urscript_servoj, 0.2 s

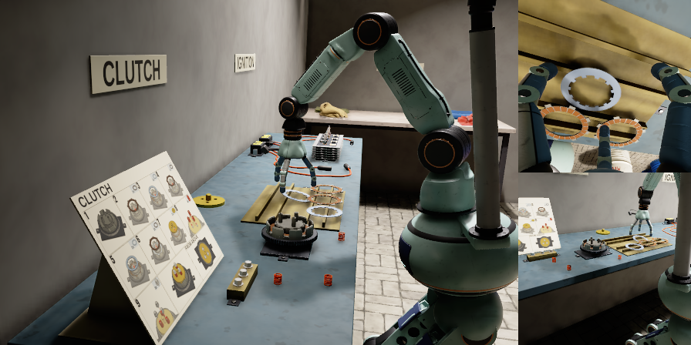R joints 25 21 109 4 41 79, 397 -199 49, -1 -2 -100, -28 -96 3, 133, tips 0 -75 147, 64 37 147, -65 37 147. Torso joints 249. Base. Camera 290 1419 476, 13 -96 -24, -99 -14 3
servoj([0.4352, 0.3646, 1.9095, 0.0623, 0.7229, 1.3749])
rq_move(16)
set_thumb([0.000, -0.075, 0.147])
set_index([0.064, 0.037, 0.147])
set_middle([-0.065, 0.037, 0.147])
set_torso([0.249])
set_base([0.000, 0.000, 0.0000])

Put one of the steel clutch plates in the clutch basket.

servoj([0.4266, 0.3586, 1.9198, 0.0455, 0.7005, 1.2480])
rq_move(45)
set_thumb([0.000, -0.066, 0.146])
set_index([0.055, 0.032, 0.146])
set_middle([-0.056, 0.032, 0.146])
